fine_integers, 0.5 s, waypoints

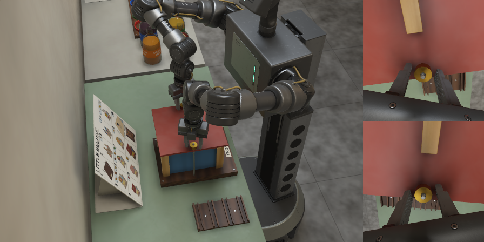R 366 -81 991, 0 0 -100, 99 10 0, 42. L 414 138 990, 0 0 -100, -83 56 0, 42. Base. Camera 868 1213 2382, -24 -64 -73, -92 38 -3
36576,-8078,99079,-21012,-23335,-74,4219,41372,13799,99036,14704,-27710,-11,4218,0,0,0

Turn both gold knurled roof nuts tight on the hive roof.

36613,-8095,99097,-20957,-23340,53,219,41396,13744,99095,14746,-27701,-5,218,4,0,0
